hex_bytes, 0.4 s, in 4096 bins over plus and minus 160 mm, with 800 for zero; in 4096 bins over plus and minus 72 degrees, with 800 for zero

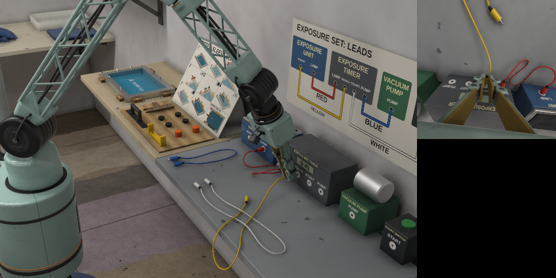R 257 825 1359, 35 92 19, -48 0 88, 11. Base. Camera 886, 0 46 89, 100 0 0

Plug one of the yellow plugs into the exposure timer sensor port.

7E57FD80E800800800FFF800800800
